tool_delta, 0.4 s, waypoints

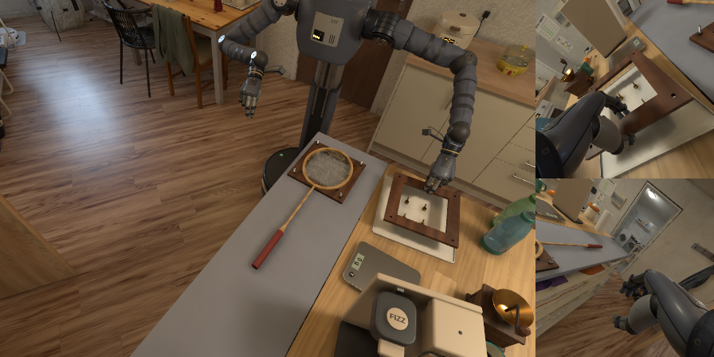R -13 804 1029, -8 93 -37, -21 -38 -90, 42, tips 15 18 124, 24 75 126, 6 75 126, -10 40 66, -22 39 59. L 677 891 751, -3 100 -4, 40 5 92, 34, tips 15 -24 124, 24 -73 125, 6 -73 125, -10 -43 56, -22 -41 51. Base. Camera 967, 5 76 64, 100 -7 0

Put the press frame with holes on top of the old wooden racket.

R500500500t500500500i500501500r500500500l500500500 L656531495500500508486t504463485i498521494m499522492r500500500l500500500 B500500500
